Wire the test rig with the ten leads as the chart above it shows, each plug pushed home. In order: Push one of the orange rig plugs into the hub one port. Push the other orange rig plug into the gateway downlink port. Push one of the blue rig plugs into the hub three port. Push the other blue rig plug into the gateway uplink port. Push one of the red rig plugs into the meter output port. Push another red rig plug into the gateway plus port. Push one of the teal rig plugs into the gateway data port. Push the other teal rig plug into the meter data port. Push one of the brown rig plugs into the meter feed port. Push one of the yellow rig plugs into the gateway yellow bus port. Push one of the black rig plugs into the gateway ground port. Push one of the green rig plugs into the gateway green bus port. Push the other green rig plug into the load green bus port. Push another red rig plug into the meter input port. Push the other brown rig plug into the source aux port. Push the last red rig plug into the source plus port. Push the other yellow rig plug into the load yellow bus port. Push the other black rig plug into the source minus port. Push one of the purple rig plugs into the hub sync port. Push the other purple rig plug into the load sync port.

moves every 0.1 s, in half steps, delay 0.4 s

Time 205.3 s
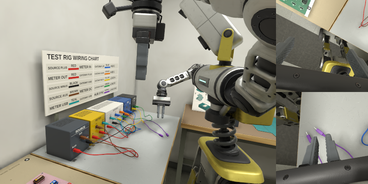C511 R544586487500586449400499499016e608511530 L504509348500600500505500600110e541481293

R504510500
hold
hold
R499502497
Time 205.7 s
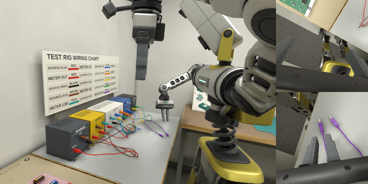C511 R550592489509586450402499480016e607510530 L503509348500600500505500600110e541481293

R501518489
R504538478503500499500
R505552471
R505554469
R506548472
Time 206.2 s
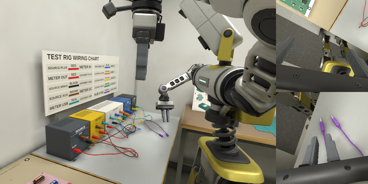C511 R550593489510586450402500479016e606511531 L503509348500600500505500600110e541481293

R506540478
R503528484
R501518489
hold
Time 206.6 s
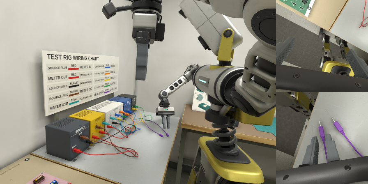C511 R551603483511587451402500479016e599513533 L503509348500600500505500600110e541481293

R500502500
R500500500
hold
R500500500500500500484
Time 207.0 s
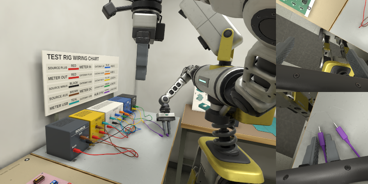C511 R552610479511587451402500479016e593515534 L503509348500600500505500600110e541481293

hold
hold
hold
R500496500
R500476500
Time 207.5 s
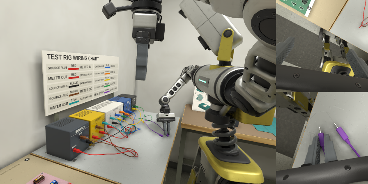C511 R552610479510587451402500479010e593515534 L503509348500600500505500600110e541481293

R500452500
R502430501
R499414502500502500500e562484485
R492418516500508500500e559492481
R481432535500516500500
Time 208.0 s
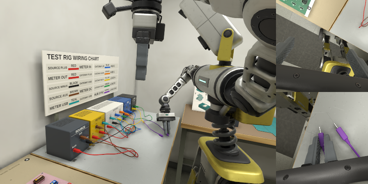C511 R552607479510587451402500480010e597513533 L503509348500600500505500600110e541481293

R474462547498536499500
R468488554498556499500
R466500559500564500500
R466502559500566500500
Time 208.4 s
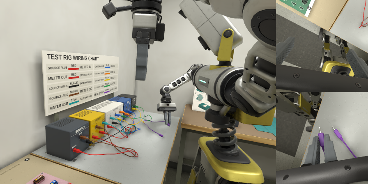C511 R551592481509587452402500482010e607511530 L503509348500600500505500600110e541481293

R466502559500566500500
R467502562500564500500e526502488
R469502563502564501500e523500489
R469502563502564501500
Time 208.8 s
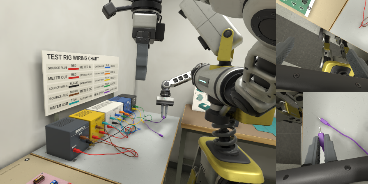C511 R545587492491587451402500518010e615509527 L503509348500600500505500600110e541481293

R469502563500564500500
R469502563500566500500
R470500563500566500500
R472500564500564500500
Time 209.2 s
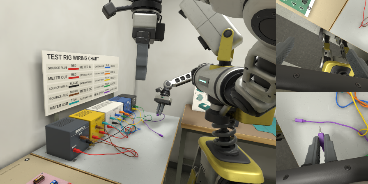C511 R538587506469587461422500563010e620508524 L503509348500600500505500600110e541481293

R472502564500564500500e483490508
R474502565500566500500e478498510
R474500565500566500500e482506511
R470500563500564500500
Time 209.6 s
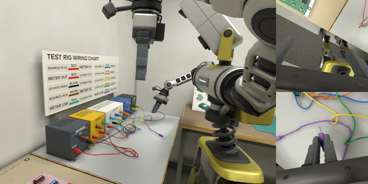C511 R531587519455587481461500592010e619505524 L503509348500600500505500600110e541481293

R460502567500548500500
R444504569502530501500
R427506561
R417506550500504500500
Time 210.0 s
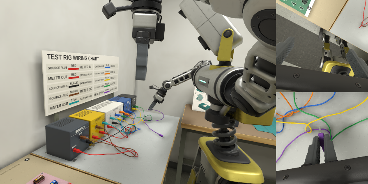C511 R525588533451587504508500600010e615505526 L503509348500600500505500600110e541481293

R421504536
R433504526
R452502517
R468500512
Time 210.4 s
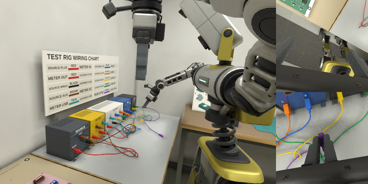C511 R513589548453587517533500594010e603509531 L503509348500600500505500600110e541481293

R484500506
hold
hold
hold
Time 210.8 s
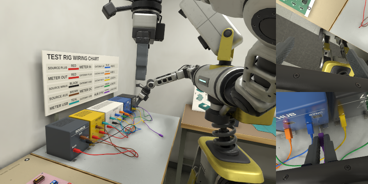C511 R498589554453587516533500594010e589515534 L503509348500600500505500600110e541481293

hold
hold
hold
hold
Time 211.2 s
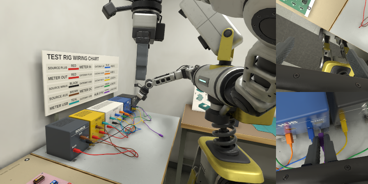C511 R496589555453587517533500594010e588515534 L503509348500600500505500600110e541481293

hold
R496500503499500497500
R491502505498498495500
R484500506
R480500506
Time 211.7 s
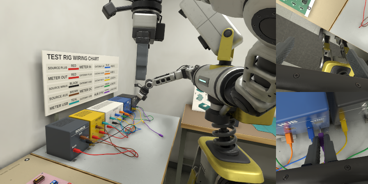C511 R496590555453587517533500594010e588515534 L503509348500600500505500600110e541481293

R477500507
R473500510
R471500511
R468500512
